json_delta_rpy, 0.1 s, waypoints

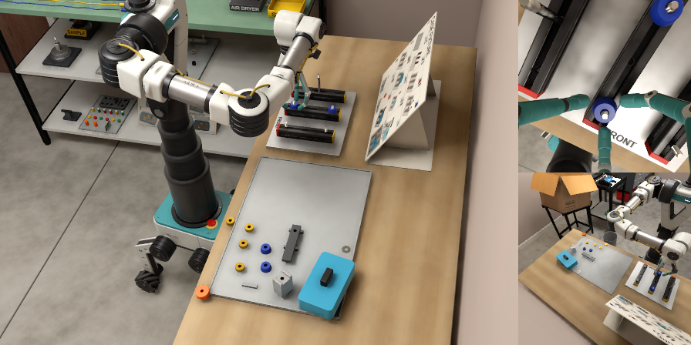R 381 131 58, 0 -1 -100, 14 -99 1, 39, tips 0 -26 199, 22 13 199, -22 13 199. Base. Camera 1021 -1274 1375, -34 60 -72, 91 40 -9

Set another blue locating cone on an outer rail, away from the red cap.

{"arm": {"position": {"x": -0.1, "y": -0.1, "z": 0.2}, "grip": 0.24, "thumb": {"thumb_x": 0.0, "thumb_y": -2.1, "thumb_z": 1.0}, "index": {"index_x": 1.5, "index_y": 0.5, "index_z": 1.0}, "middle": {"middle_x": -1.5, "middle_y": 0.7, "middle_z": 0.0}}, "base": {"forward": 0.0, "left": 0.8, "turn_left": 0.0}}
